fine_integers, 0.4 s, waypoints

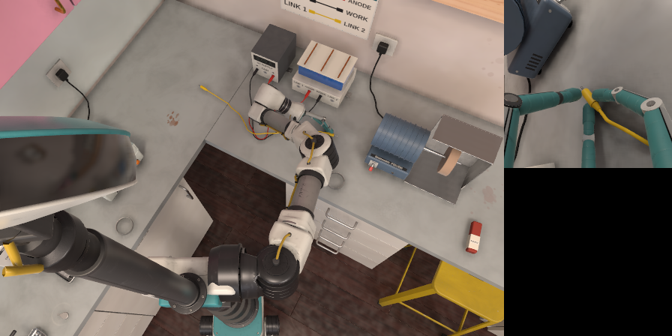R 607 -411 925, -24 -78 -58, 17 55 -82, 13, tips 0 -16 199, 10 7 203, -9 6 203. Base. Camera -95 -224 2282, 38 8 -92, 0 -100 -8
60727,-41093,92537,-4006,-26435,13646,1307,0,-1552,19937,976,681,20275,-937,646,20267,0,0,0

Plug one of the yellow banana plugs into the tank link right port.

62093,-40899,97385,14,-27925,14383,1263,0,-1559,19899,-991,568,19648,1021,481,19633,16,20,1
